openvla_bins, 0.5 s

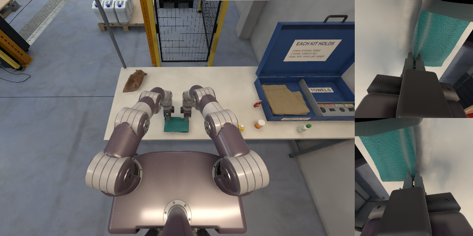R 67 6 1046, -1 63 78, 0 -78 63, 8. L -67 1 1048, 1 62 79, 0 79 -62, 10. Base. Head 0 62. Camera 1757, 0 -47 -88

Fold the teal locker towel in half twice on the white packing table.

127 125 124 123 129 128 64 128 125 124 122 129 128 67 128 128 128 128 128
